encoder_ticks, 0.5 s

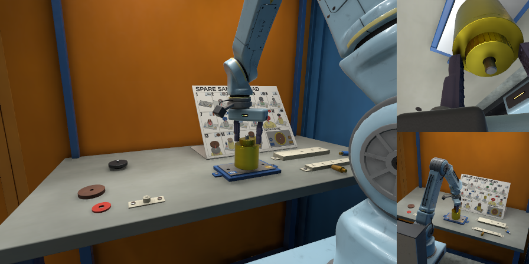R joints 4 24 0 118 -12 44 36, 490 -37 102, 0 -1 -100, -78 -62 0, 53. Torso joints 520. Camera -29 265 229, 93 -31 -18, -32 -95 -1
2099,2324,2043,3389,1913,2548,2452,53,520

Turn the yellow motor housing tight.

2260,2302,2253,3450,1785,2519,1862,53,520
